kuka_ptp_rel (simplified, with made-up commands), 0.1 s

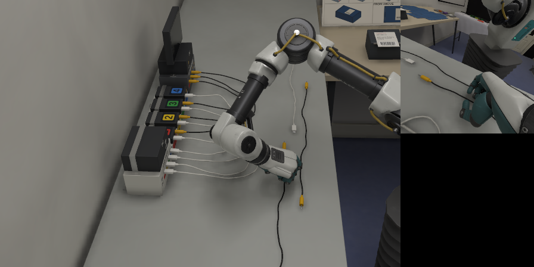R joints -18 118 100 -50 95 54, 290 -388 874, -23 -25 -94, -75 66 0, 7, tips 18 31 106, 18 63 108, 6 44 74, -10 40 66, -21 39 59. Torso joints 193. Base. Camera 1002 338 1815, -42 -66 -62, -80 59 -8

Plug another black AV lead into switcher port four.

PTP_REL {A1 -0.11, A2 0.21, A3 0.01, A4 0.16, A5 -0.12, A6 -0.01}
GRIP(7.1)
SET_base({forward -12.3, left -10.8, turn_left -0.76})
